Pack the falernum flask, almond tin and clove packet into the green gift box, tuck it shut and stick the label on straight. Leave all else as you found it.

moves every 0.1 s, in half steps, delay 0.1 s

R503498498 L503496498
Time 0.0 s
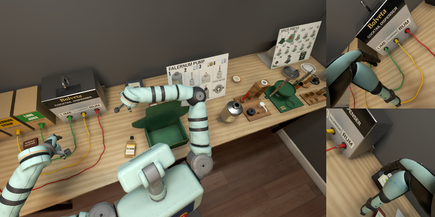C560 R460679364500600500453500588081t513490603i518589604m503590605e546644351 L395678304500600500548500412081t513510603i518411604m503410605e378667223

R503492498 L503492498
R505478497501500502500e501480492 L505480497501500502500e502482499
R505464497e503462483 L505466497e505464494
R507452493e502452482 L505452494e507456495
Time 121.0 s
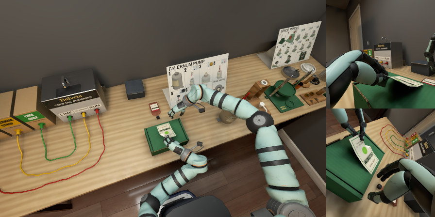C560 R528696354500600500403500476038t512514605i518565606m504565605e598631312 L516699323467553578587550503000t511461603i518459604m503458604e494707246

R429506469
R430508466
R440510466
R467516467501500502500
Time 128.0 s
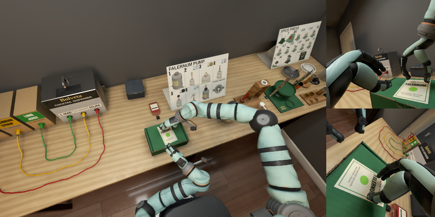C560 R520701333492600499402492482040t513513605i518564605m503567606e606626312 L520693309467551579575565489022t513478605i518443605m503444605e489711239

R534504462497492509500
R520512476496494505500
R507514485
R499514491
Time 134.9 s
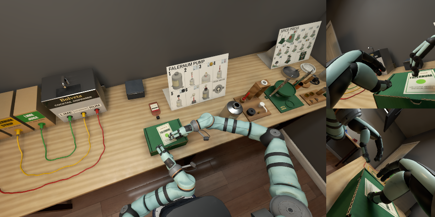C560 R525702324440578482426437477039t513513604i518565606m504565605e629661308 L507696308481563575569563464022t513478605i518443605m503444605e472710236

R499500498497500507500 L435506494475528503500e392450478
R499500498499500508500 L435506494476528504500e391438473
R500500497499500508500 L437508493478528503500e393424470
R499500498497500507500 L441512495477528502500
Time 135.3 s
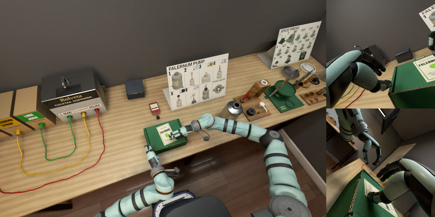C560 R525702324436574481429433478038t513514604i518565606m504565605e630665307 L492699306497577564554555436022t513478605i518443605m503444605e442694229

R499500498497500507500t499499501 L457530501475528503500
R500500497497500507500 L476548507478526503500
R500500497499500508500 L492550510481520501500
R499500498499500508500 L506542508486516500500e493480507
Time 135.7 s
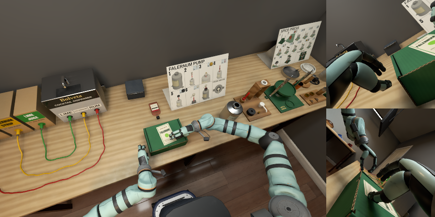C560 R525702324432571480432429479038t512515605i518565606m504565605e630667306 L486709307506587549539543419022t513478605i518443605m503444605e431682224

R499500498497500507500 L513526508e502494513
R500500497497500507500 L516510506
R499500498499500506500t500498500 L511502502
L503498500500502500500
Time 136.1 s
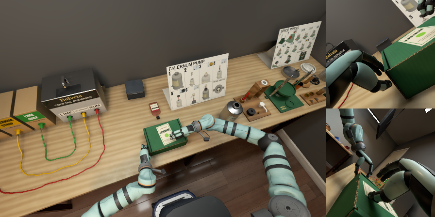C560 R526702324430568479435426480037t512515605i518565606m504565605e630669305 L489713309508588546536541416022t513478605i518443605m503444605e431682226

R498500497
Rt499497500
L500498497
R498500497t500497499
R495500496 L502498499
R493500497 L503498500
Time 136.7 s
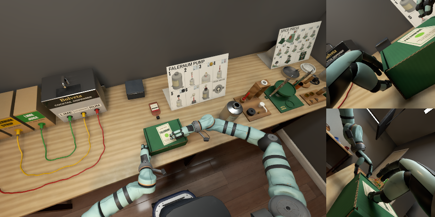C560 R526702324429567479436426480038t512514604i518565606m504565605e630670305 L489713309508588546535541416022t513478605i518443605m503444605e432682227

R492502496
L503496498
R491502494t500499501
R489502495 L503498500
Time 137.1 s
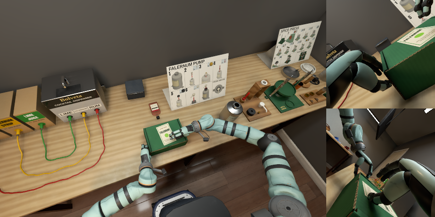C560 R525702324429568479435426480040t513512603i518565606m504565605e630669305 L489713309508588546536541416022t512478605i517443605m503444605e432682227

R489502495t500500501
Rt500501501
Rt500502501
R491506494t500503501 Lt501500500
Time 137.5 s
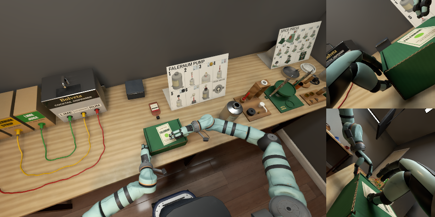C560 R525701324430568479435427480041t512511605i518565606m504565605e630669305 L489713309508588546536541416022t512478605i517443605m503444605e432683227

Rt500503501 Li502500501
Rt500504501
R489504495
Rt501504500 Li502500500
R488502494
Rt501505499
R489502495t501506499
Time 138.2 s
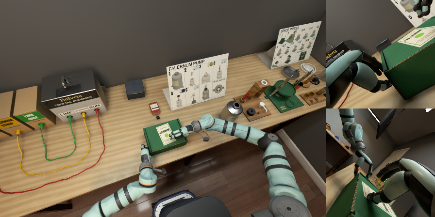C560 R525701324430568479435427480041t512511605i518565606m504565605e630669305 L489713309508588547536541416022t513478605i517444606m503444605e432683227

R489500495t501507499 Li502499500
hold
Rt500509500
Rt500510500
Rt500511500
Rt500512499 L503498498t500503500i502496500m500497501
R499500496 L494496492t500508500i502489500m500491501
R507496500500500503500t500512499 L484492484t500515500i503482499m500486500
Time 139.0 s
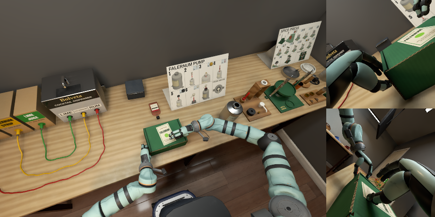C560 R524701324430568479435427480041t513511605i518565606m504565605e630669305 L489713309508588546536541416023t513478605i518443605m503443605e432683227

R507488500502500496500t500508499 L475484478500500500500t500518500i503476498m500483500
R506484498504500488500t500497500 L477474477498500501500t500519500i500481499m500482500
R499478496506500477500t500493501 L485450481496500501500t500518499i498485500m500482500e480458499
R495476496508502470500 L494426487491500501500t500514498i497491500m500485499
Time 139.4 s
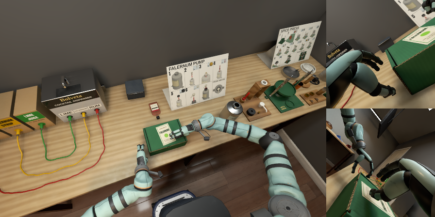C560 R526700324435573480430432479032t513520604i518565606m504565605e631662307 L484708305508589545536540416067t513499605i520417604m503422606e427676223

R491486497510502466500t500496500 L498416490490500502500m500491499
R488498496510500466500 L500416490490500502500
R485504496510500466500 L500428490491500501500
R483506497512500465500 L501442492494500502500e494456516
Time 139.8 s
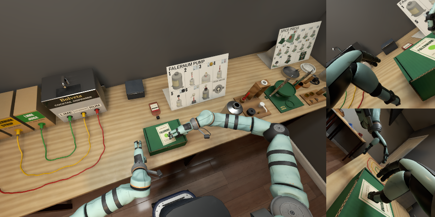C560 R524698324452587486417450475037t513515604i518565606m504565605e627650310 L484693303507592540535535413081t512510603i518410604m503411605e425668226

R484506494512500465500 L501466494
R484506494511500463500
R485506496509502464500
R485506496510502466500
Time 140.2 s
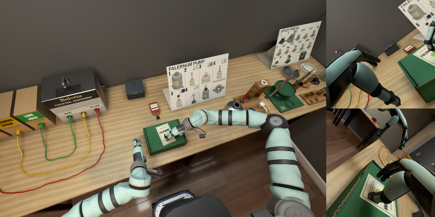C560 R521701323481598494406480472038t513514604i518565606m504565605e611631312 L483685302506593537535533412081t512510603i518410604m503410605e424662228

R488508496509500472500
R491510497508500480500
R496516498505500489500 L503496498
R502520499
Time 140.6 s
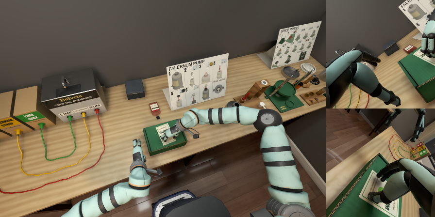C560 R519704323498600500404498472038t513514604i518565606m504565605e601624311 L483686302506593537535533412081t512510603i518410604m503410605e424662228

R503516498
R503508498
R503498498
R501486504i499500499
